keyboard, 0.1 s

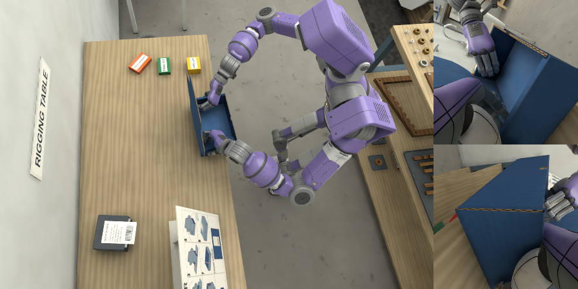R -1 1221 712, -76 64 -8, 13 4 -99, 5, tips 14 35 124, 21 55 124, 4 55 125, -13 56 121. L 43 1197 499, -49 87 -8, 18 2 -98, 41, tips 16 -20 124, 21 -77 126, 4 -74 125, -12 -73 122. Base. Camera 2108, 6 92 39, 100 -6 0

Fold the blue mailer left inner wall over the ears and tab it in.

R> x5 L> f3 s2 k1 j2 x10
